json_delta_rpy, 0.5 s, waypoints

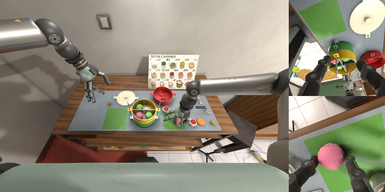R 416 -237 44, -7 -1 -100, 26 96 -2, 42, tips 0 -41 147, 23 93 136, 0 19 157, -23 92 137. L 509 236 282, -10 -36 -93, 90 -42 6, 45, tips 0 44 145, 23 -92 137, 0 -18 157, -23 -92 137. Base. Head 0 52. Camera 130 0 699, 61 0 -79, 0 -100 0

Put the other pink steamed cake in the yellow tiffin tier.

{"right": {"position": {"x": 0.7, "y": 0.3, "z": 60.3}, "grip": 0.21, "thumb": {"thumb_x": 0.0, "thumb_y": 6.9, "thumb_z": -0.7}, "index": {"index_x": 0.0, "index_y": 0.1, "index_z": -0.2}, "middle": {"middle_x": 0.0, "middle_y": -4.5, "middle_z": -0.6}, "ring": {"ring_x": 0.0, "ring_y": 0.1, "ring_z": 0.5}}, "left": {"thumb": {"thumb_x": 0.0, "thumb_y": 0.3, "thumb_z": 0.2}, "index": {"index_x": 0.0, "index_y": 0.2, "index_z": 0.0}, "middle": {"middle_x": 0.0, "middle_y": -0.4, "middle_z": 0.2}, "ring": {"ring_x": 0.0, "ring_y": 0.4, "ring_z": 0.7}}, "head": {"pan": 0.1, "tilt": 0.0}}
